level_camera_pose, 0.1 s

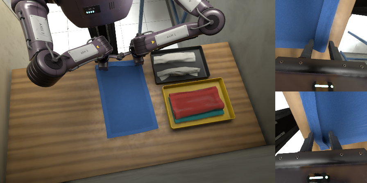R -152 973 496, -3 99 14, 1 14 -99, 39. L 23 974 529, -3 99 13, -25 -14 96, 39. Base. Camera 1012, 3 94 33, 100 -3 0
R462743374497599514501514401039 L506744382497599513475486596039 B500500500

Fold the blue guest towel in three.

R462742374497599513502513401039 L506742382496599513475486596039
